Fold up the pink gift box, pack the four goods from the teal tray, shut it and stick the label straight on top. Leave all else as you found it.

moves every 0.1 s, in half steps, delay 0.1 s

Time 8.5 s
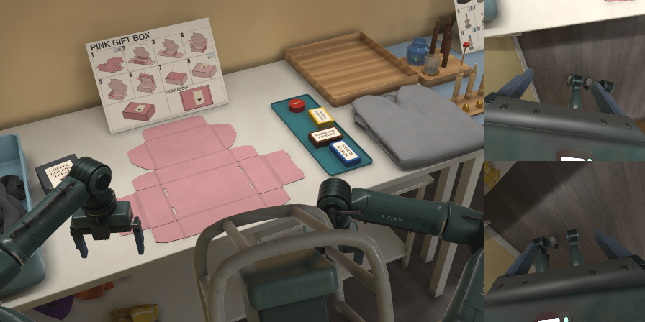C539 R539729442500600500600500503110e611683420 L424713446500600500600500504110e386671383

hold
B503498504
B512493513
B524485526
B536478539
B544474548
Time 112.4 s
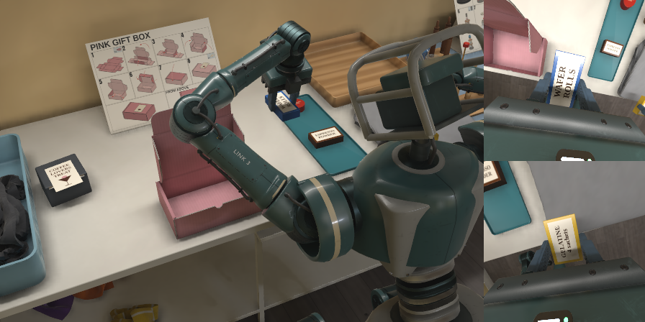C539 R619724560493597525595500530053e696688535 L515684536490596525592499539048e466652470

L405500450
L402506470
L401514494e474536455
L418538508
L452574506
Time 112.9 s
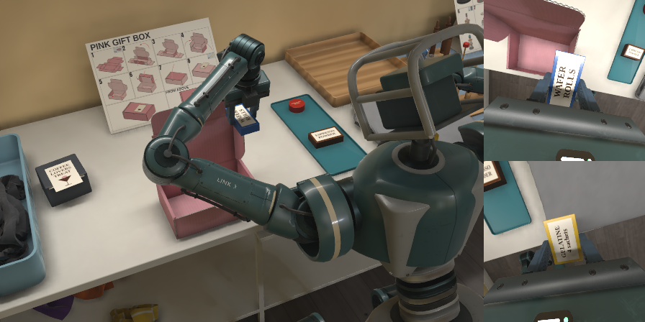C539 R619724559493597525596500530053e696687535 L490686527491597524592499539048e457663455

L476602502
L486610499
L487614497e487542477
L488614496
L488604496
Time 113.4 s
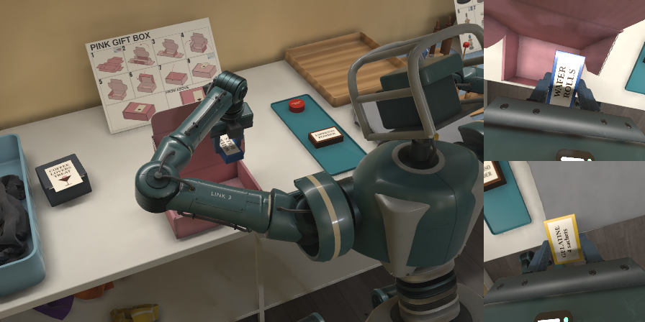C539 R619724559493597525595500530053e696688536 L483714528490597524592500539048e452675450

L490584497
L494556498
L498526499
hold
hold
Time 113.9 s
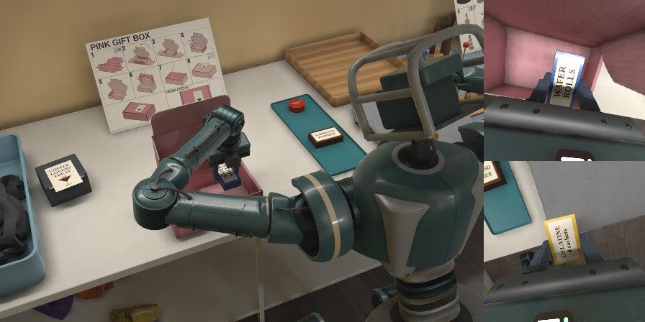C539 R619724560493597525596500530053e695688536 L482730527490597524592500539048e451680448

hold
hold
L499520502
L499544502
L499570502
L500580503e498514506
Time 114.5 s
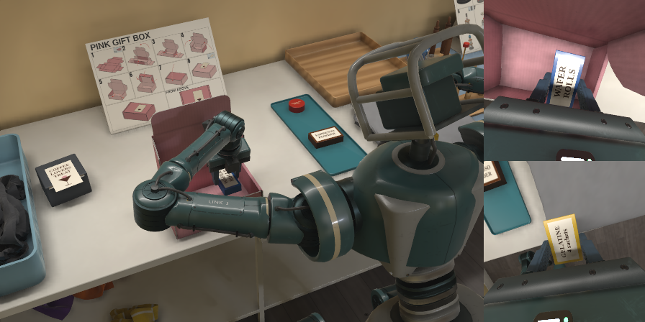C539 R619724559493597525595500530053e695688536 L481738528490597524592500539048e451682448

L502578501
L500562500
L500542500
L500522500
L500508500
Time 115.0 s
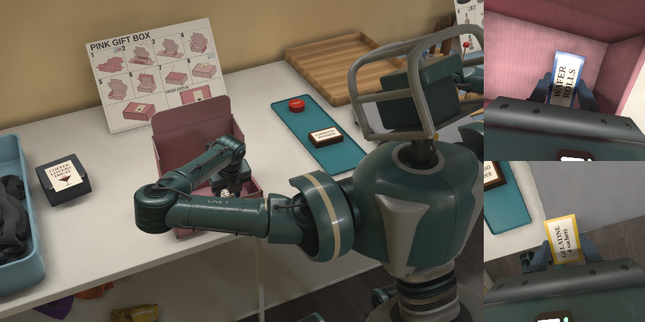C539 R619724560493597525596500530053e695688536 L481752528490597524592500539048e451685450

hold
hold
L498502499498500499514
hold
hold
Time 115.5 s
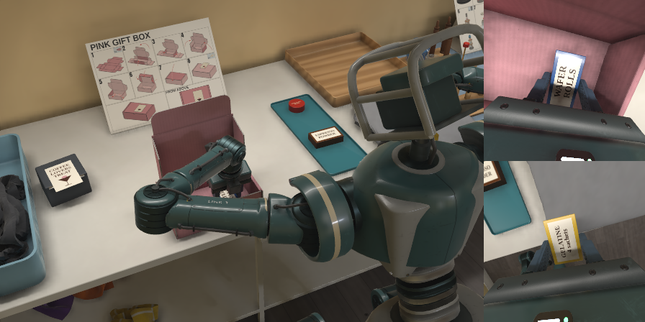C539 R619724559493597525596500530053e695688536 L481753528490597524592500539062e451686450

hold
L502494501
L502482501
L500456500
L500424500
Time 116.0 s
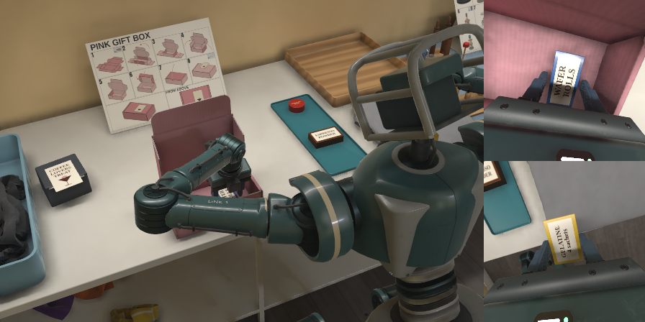C539 R619724560493597525596500530053e695688536 L481749528490597524592500539062e451685450

L503400502500502500500
L510392503499508502500
L518392506499516502500e507460510
L530392510500524500500e509454517
L537394514500530500500e510456523
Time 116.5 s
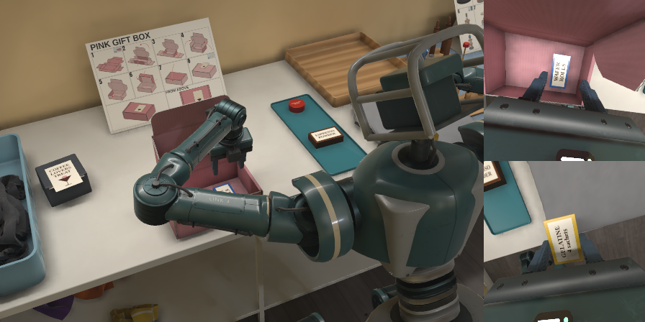C539 R619724560493597525596500530053e695688536 L485721529492597525596500529062e452676451

L539394512500532500500e514456528
L539394512500532500500
L539394512500530500500
L539402508500530500500
L540412493498530499500
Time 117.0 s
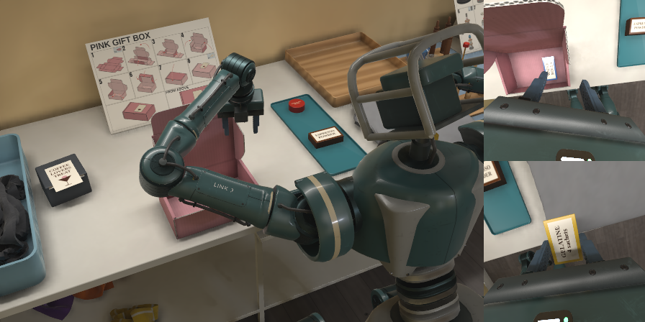C539 R619724560493597525596500530053e696687536 L496693532500596526600500500062e456664458

L544440496498530499500e517468518
L553470513500532500500
L563494543500532500500
L566502571500530500500
L570504587500530500500
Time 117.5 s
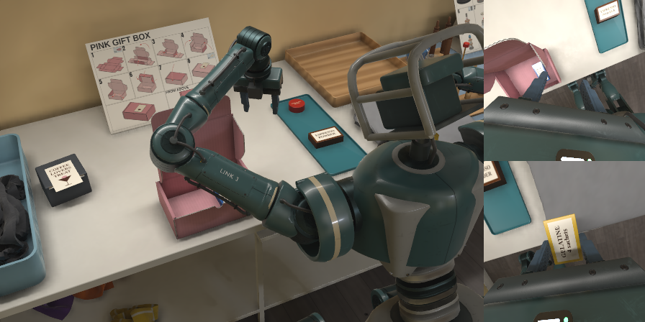C539 R619724559493597525596500530053e696688536 L511684539507597524596500472062e463658470

L568506588501530498500e548486585
L563524582501532498500e547496577
L558550572502532501500
L553572566502530501500
L551580562503530500500
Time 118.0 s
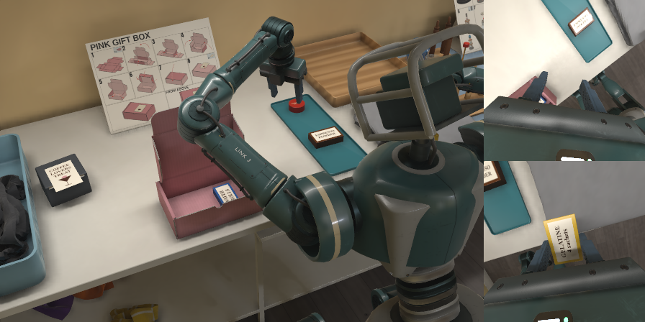C539 R619724560493597525596500530053e695688536 L527693559514597521584500446062e474659491

L550584559501530498500
L550586559501530498500
L550586559502532501500e541540555
L550586559502532501500e548540555
L550584559502532501500e554548554
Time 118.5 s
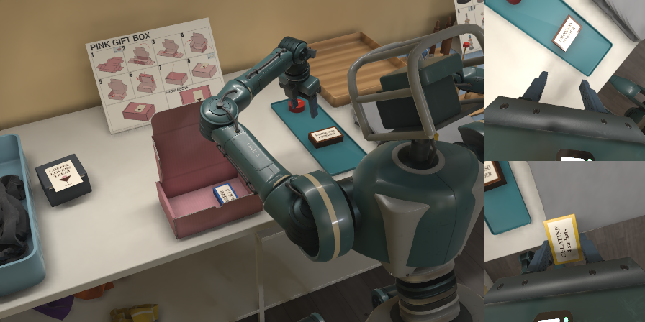C539 R619724560493597525596500530053e695687536 L541716575519597516565500424062e485670506

L550584559501532498500e559552551
L550584559501530498500
R500498500 L550582559502530501500
L546576555502528501500
L537564547502524501500
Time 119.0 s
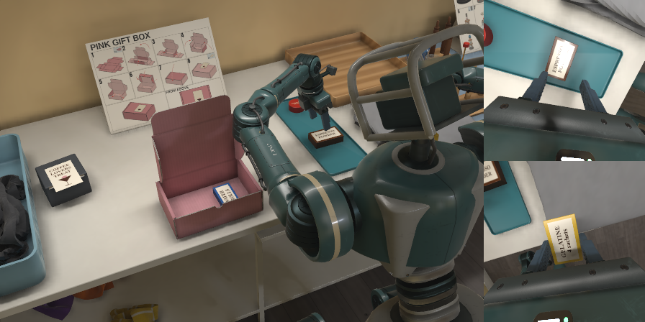C539 R619724560493597525596500530053e695688536 L556739591524597509539499408062e505685519

L522542530503514500500
L510520513
hold
L497500500500500500500
hold
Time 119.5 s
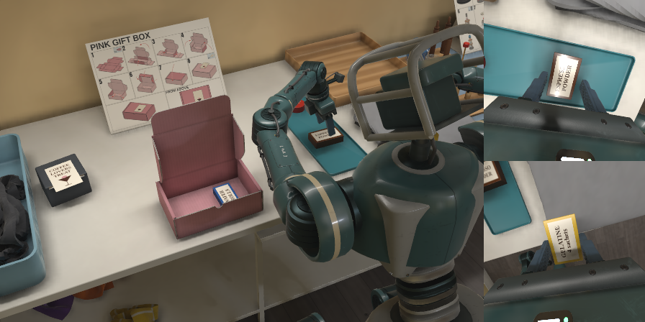C539 R619724559493597525595500530053e695688536 L558743594525597509535500406062e511689521

hold
L500510503500500500513
L500522503500502500500
L500534503
L500538503
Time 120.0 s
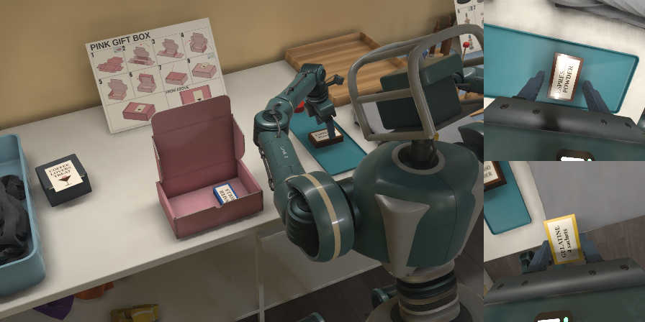C539 R619724559493597525596500530053e695688536 L558747594525596509534500406075e512691521

L500534500
L501524498
L500512500
hold
hold
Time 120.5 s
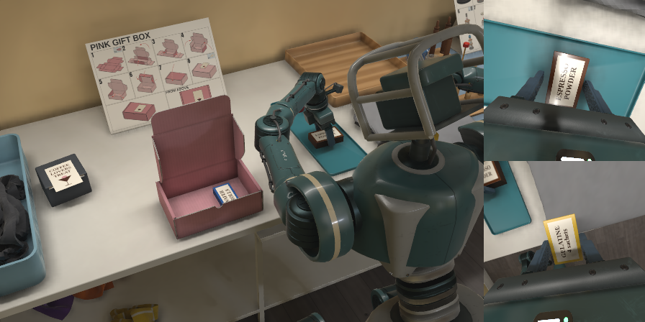C539 R619724559493597525596500530053e695688536 L558752594525597509534500406075e513695521

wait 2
L500500500500500500460
L500500500500500500460
L500500500500500500460
L500500500500500500460
L500500500500500500490
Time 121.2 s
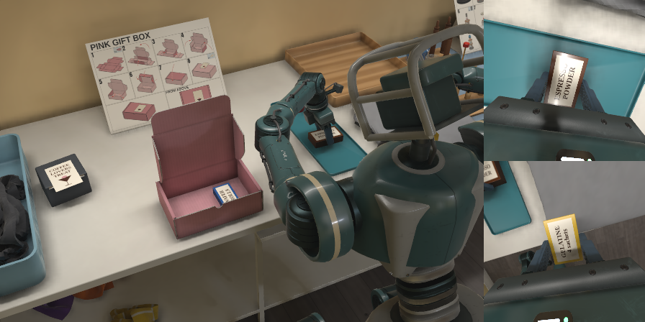C539 R619724559493597525596500530053e695688536 L558752594525597509534500406056e513695521

L500500500500500500490
L500500500500500500490
hold
L500498500
L500488500
L501474498e496480499
L502450491e488466499
L506432479e476458494
